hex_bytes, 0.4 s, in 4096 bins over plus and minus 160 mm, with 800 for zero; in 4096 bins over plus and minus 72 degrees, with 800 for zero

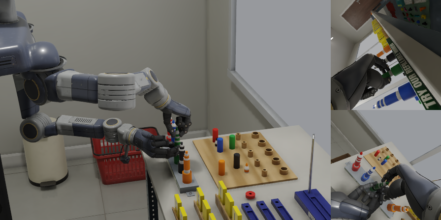R 6 780 1561, -1 100 0, 87 1 48, 7, tips 14 36 124, 24 59 125, 6 59 125, -10 42 56, -22 42 51. L 4 835 1562, 100 5 8, -8 0 100, 12, tips 15 -33 124, 24 -60 125, 6 -60 124, -10 -43 56, -22 -42 51. Base. Camera 905, -2 41 91, 100 4 0

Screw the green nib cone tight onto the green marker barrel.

81B81B8007F9800CD1FFF800800800800800800800800800800800800800800800800800800800800800FEE800800800800800800800800800800800800800800800800800800
